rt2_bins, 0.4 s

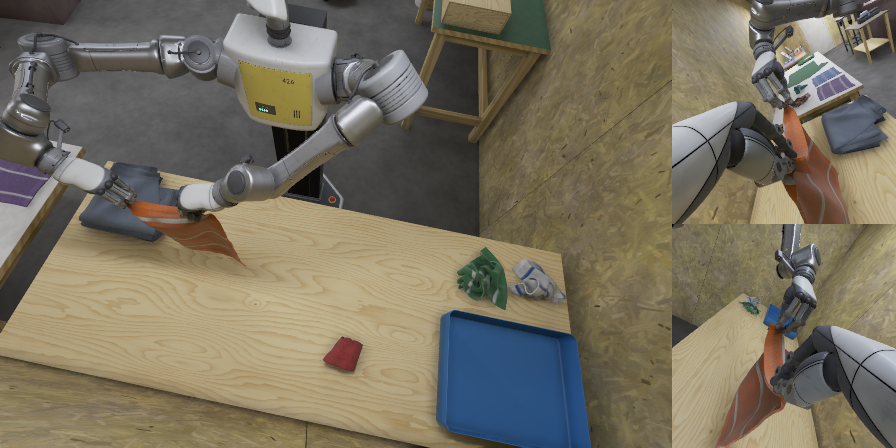R 556 -294 402, 0 26 -97, 20 95 26, 0, tips 19 49 132, 26 55 136, 7 60 135, -12 51 132. L 555 -106 402, 0 -26 -96, -22 94 -26, 0, tips 18 -46 133, 26 -58 135, 5 -57 136, -11 -52 131. Base. Camera 875 252 1150, -43 0 -90, -17 98 8

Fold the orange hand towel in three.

0 128 129 128 128 128 128 255 128 128 128 128 128 128 128 128 128 128 128 128 128 129 128 128 128 128 255 128 128 128 128 128 128 128 128 128 128 128 128 129 124 128
